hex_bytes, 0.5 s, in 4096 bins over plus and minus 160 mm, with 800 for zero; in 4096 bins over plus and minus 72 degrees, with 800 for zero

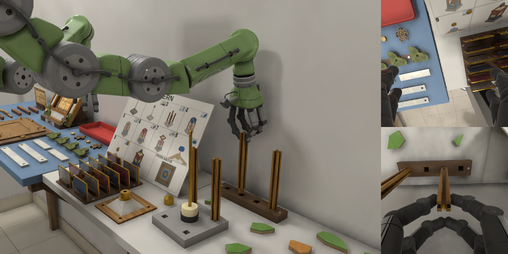R 168 354 1051, 13 98 12, -67 0 74, 11, tips 19 -14 146, 18 13 146, -18 5 143, -18 -6 143. L -362 338 1311, 0 100 0, 47 0 -88, 126, tips 18 74 147, 18 -74 147, -18 -74 147, -18 74 147. Base. Camera 561, 0 30 95, 100 -1 0

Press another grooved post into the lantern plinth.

A829857378057FE812FFF80082E7E48007C37D98007C97DB8008397D9800800800800800800000800800800800800800800800800800800800800800800
